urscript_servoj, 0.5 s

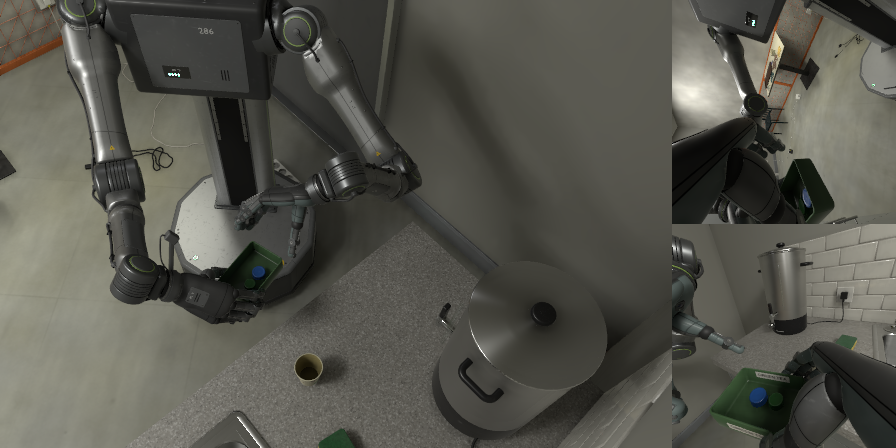R joints 66 -8 51 57 -93 -9, 670 178 1064, -57 32 -76, 49 87 0, 85, tips 18 5 148, 25 107 149, 5 108 149, -15 107 145, -33 105 130. L joints 34 41 119 94 -93 -77, 571 235 1110, 56 -32 -77, 49 87 -1, 108, tips 18 7 149, 24 -116 151, 5 -123 149, -15 -122 145, -33 -118 125. Torso joints 769. Camera 1226 389 2210, -54 -1 -84, -6 100 3
servoj([1.1550, -0.1320, 0.8913, 0.9981, -1.6235, -0.1612]) # right
rq_move(65) # right
set_thumb([0.018, 0.005, 0.148]) # right
set_index([0.025, 0.107, 0.149]) # right
set_middle([0.005, 0.108, 0.149]) # right
set_ring([-0.015, 0.107, 0.145]) # right
set_little([-0.033, 0.105, 0.130]) # right
servoj([0.5962, 0.7194, 2.0694, 1.6362, -1.6186, -1.3485]) # left
rq_move(13) # left
set_thumb([0.018, 0.007, 0.149]) # left
set_index([0.024, -0.116, 0.151]) # left
set_middle([0.005, -0.123, 0.149]) # left
set_ring([-0.015, -0.122, 0.145]) # left
set_little([-0.033, -0.118, 0.125]) # left
set_torso([0.769])

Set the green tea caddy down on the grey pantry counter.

servoj([1.1545, -0.1329, 0.8937, 0.9977, -1.6242, -0.1593]) # right
rq_move(99) # right
set_thumb([0.018, 0.023, 0.148]) # right
set_index([0.026, 0.099, 0.149]) # right
set_middle([0.005, 0.102, 0.149]) # right
set_ring([-0.014, 0.104, 0.145]) # right
set_little([-0.033, 0.106, 0.130]) # right
servoj([0.6142, 0.5519, 1.9367, 1.4799, -1.7119, -1.4695]) # left
rq_move(24) # left
set_thumb([0.018, 0.007, 0.148]) # left
set_index([0.025, -0.118, 0.150]) # left
set_middle([0.005, -0.116, 0.149]) # left
set_ring([-0.015, -0.116, 0.145]) # left
set_little([-0.033, -0.117, 0.125]) # left
